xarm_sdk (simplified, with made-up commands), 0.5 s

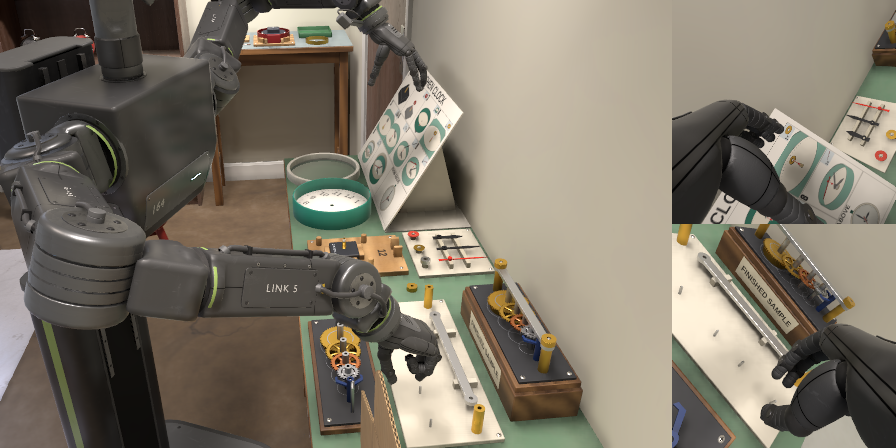R 545 -152 87, -1 0 -100, 78 62 -1, 24, tips 12 21 104, 20 57 105, 5 58 105, -8 34 55, -18 33 50. L 380 424 313, 0 0 -100, -100 0 0, 81, tips 13 10 103, 18 -89 104, 3 -90 105, -11 -90 102, -24 -88 86. Base. Camera 674 -824 694, -28 83 -48, 95 32 0
right.set_servo_cartesian([545.0, -151.8, 87.2, -179.4, -0.3, 128.4])
right.set_gripper_position(252)
right.move_thumb(12.2, 21.2, 104.3)
right.move_index(19.6, 57.4, 105.2)
right.move_middle(5.0, 58.0, 105.0)
right.move_ring(-8.1, 34.3, 55.0)
right.move_little(-17.9, 32.5, 49.9)
left.set_servo_cartesian([379.9, 423.5, 312.9, 179.9, -0.1, -90.0])
left.set_gripper_position(850)
left.move_thumb(12.6, 10.4, 103.3)
left.move_index(17.7, -89.1, 104.2)
left.move_middle(3.3, -89.5, 105.2)
left.move_ring(-10.6, -90.1, 102.1)
left.move_little(-23.7, -87.9, 85.7)
base.move(0.0, 0.0, 0.0)

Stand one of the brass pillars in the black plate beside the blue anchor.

right.set_servo_cartesian([646.4, -146.5, 70.3, -179.6, 0.1, 114.5])
right.set_gripper_position(249)
right.move_thumb(12.4, 21.1, 104.2)
right.move_middle(5.0, 58.1, 105.0)
right.move_ring(-8.1, 34.3, 55.1)
right.move_little(-17.7, 32.5, 49.9)
left.set_servo_cartesian([379.8, 424.0, 313.0, 179.9, -0.1, -90.0])
base.move(0.0, -0.2, 0.0)
